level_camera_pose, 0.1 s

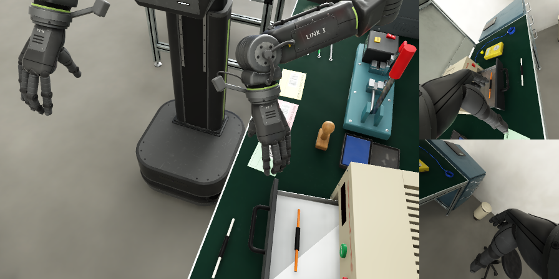R -265 456 454, 0 100 0, -35 0 -94, 81, tips 13 -10 103, 18 89 104, 3 90 105, -11 90 102, -24 88 86. L 108 593 417, -1 100 1, -32 -1 95, 81, tips 13 10 103, 18 -89 104, 3 -90 105, -11 -90 102, -24 -88 86. Camera 758, 1 80 60, 100 -1 0
R434614364500600500465500406081t500500500i500500500m500500500r500500500l500500500 L527648354499600501468499595081t500500500i500500500m500500500r500500500l500500500

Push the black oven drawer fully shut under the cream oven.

R434614363500600500465500406081 L519655348500600501448499585081
